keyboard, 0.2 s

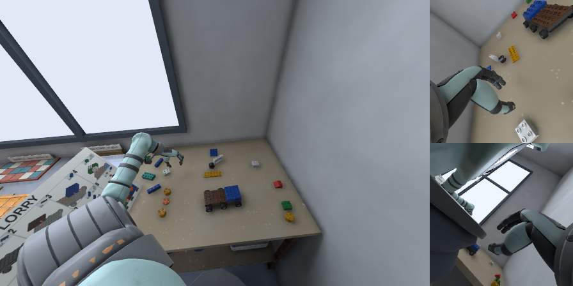R 183 466 -29, -44 50 74, -26 -87 43, 35, tips 13 16 104, 18 63 106, 4 64 105. L -236 544 513, 0 100 1, -93 0 -37, 41, tips 12 -12 104, 20 -66 105, 5 -66 105. Base. Head 40 35. Camera 623, -3 63 78, 100 5 0

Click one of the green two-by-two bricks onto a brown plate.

R> x1 L> a39 f6 w20 q13
